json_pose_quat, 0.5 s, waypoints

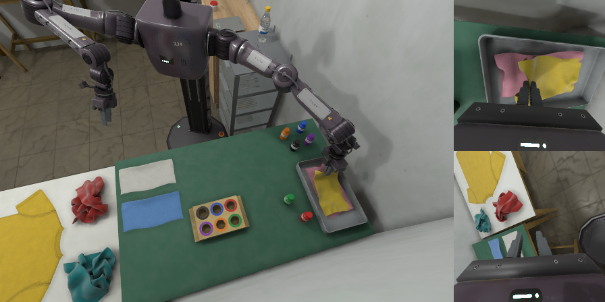R 433 -244 161, 49 -9 -87, -87 -11 -48, 28. L 443 773 66, 24 11 -97, 88 39 26, 4. Base. Camera 911 362 996, -46 -6 -89, -18 98 3
{"right": {"position": [0.433, -0.244, 0.161], "rotation": [0.139, -0.712, 0.652, -0.219], "gripper": 0.028}, "left": {"position": [0.443, 0.773, 0.066], "rotation": [0.070, 0.540, 0.832, 0.110], "gripper": 0.004}, "base": [0.000, 0.000, 0.000]}

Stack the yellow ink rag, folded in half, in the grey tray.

{"right": {"rotation": [0.142, -0.708, 0.655, -0.221]}, "left": {"position": [0.443, 0.775, 0.076], "rotation": [0.073, 0.539, 0.832, 0.111], "gripper": 0.000}}
